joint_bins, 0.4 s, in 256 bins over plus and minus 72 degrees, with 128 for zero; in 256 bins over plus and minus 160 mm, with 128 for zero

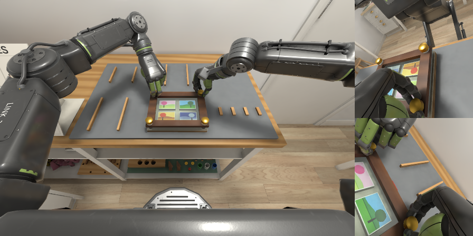R joints 105 42 -106 110 74 -53 45, 502 -98 69, -1 -1 -100, 86 52 -1, 16, tips 15 32 124, 24 63 124, 5 63 124, -10 43 56, -22 42 51. L joints 93 16 -93 51 128 -104 -109, 507 97 69, 0 0 -100, 85 52 0, 16, tips 15 -33 124, 24 -64 125, 6 -63 124, -11 -43 56, -22 -42 51. Torso joints 311. Base. Head 0 54. Camera 97 -1 450, 59 0 -81, 0 -100 0

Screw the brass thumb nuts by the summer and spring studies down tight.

128 128 128 128 128 128 128 3 125 116 133 130 136 131 128 134 131 128 128 128 128 128 128 128 128 128 128 128 128 128 5 128 141 134 129 120 131 128 121 131 128 128 128 128 128 128 128 128 128 128 128 128
